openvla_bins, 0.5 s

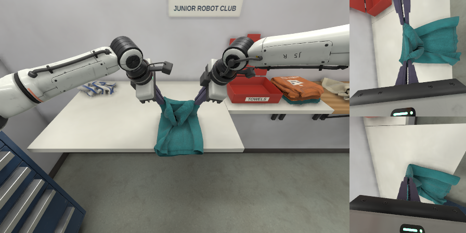R 94 -63 600, -24 34 91, -6 93 -36, 5. L -56 -64 598, 23 33 92, 7 93 -35, 5. Base. Head 0 40. Camera 1249, 0 -76 -64

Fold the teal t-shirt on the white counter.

129 172 114 136 129 128 0 128 172 114 136 127 127 0 128 128 128 128 128
